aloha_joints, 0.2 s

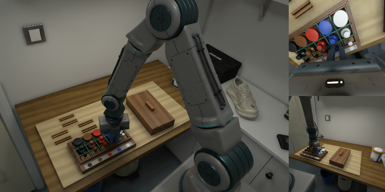R joints 3 35 14 127 -24 20 59, 448 57 65, 0 0 -100, -47 -88 0, 12. Torso joints 566. Base. Camera -8 389 787, 52 -55 -65, -67 -74 9
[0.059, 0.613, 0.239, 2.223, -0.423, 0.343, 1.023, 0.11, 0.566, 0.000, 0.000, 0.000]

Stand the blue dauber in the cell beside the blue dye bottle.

[0.059, 0.613, 0.238, 2.223, -0.423, 0.343, 1.023, 0.25, 0.566, 0.000, 0.000, 0.000]
